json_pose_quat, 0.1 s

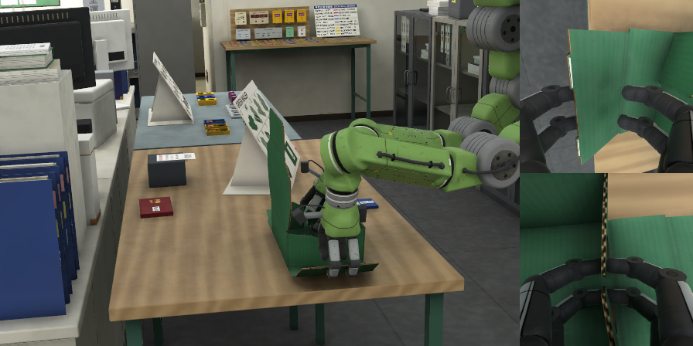R 577 -95 12, 57 -1 -82, -3 -100 0, 0, tips 19 -8 130, 18 6 131, -18 6 128, -18 -6 128. L 558 252 44, 3 -25 -97, 4 -97 25, 37, tips 19 23 131, 18 -30 131, -18 -30 131, -18 21 131. Base. Camera 790 1611 605, -6 -96 -26, -100 8 -4
{"right": {"position": [0.577, -0.095, 0.012], "rotation": [0.003, 0.955, -0.013, 0.298], "gripper": 0.000, "thumb": [0.019, -0.008, 0.130], "index": [0.018, 0.006, 0.131], "middle": [-0.018, 0.006, 0.128], "ring": [-0.018, -0.006, 0.128]}, "left": {"position": [0.558, 0.252, 0.044], "rotation": [0.125, 0.992, 0.021, 0.011], "gripper": 0.037, "thumb": [0.019, 0.023, 0.131], "index": [0.018, -0.030, 0.131], "middle": [-0.018, -0.030, 0.131], "ring": [-0.018, 0.021, 0.131]}, "base": [0.000, 0.000, 0.000]}

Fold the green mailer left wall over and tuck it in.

{"right": {"position": [0.574, -0.095, 0.000], "rotation": [0.004, 0.954, -0.011, 0.300], "thumb": [0.018, 0.005, 0.119], "index": [0.018, -0.017, 0.112], "middle": [-0.018, -0.016, 0.113], "ring": [-0.018, 0.017, 0.113]}, "left": {"position": [0.560, 0.241, 0.050], "rotation": [0.110, 0.993, 0.024, 0.023], "gripper": 0.034, "thumb": [0.019, 0.021, 0.131], "middle": [-0.018, -0.028, 0.131], "ring": [-0.018, 0.016, 0.131]}}
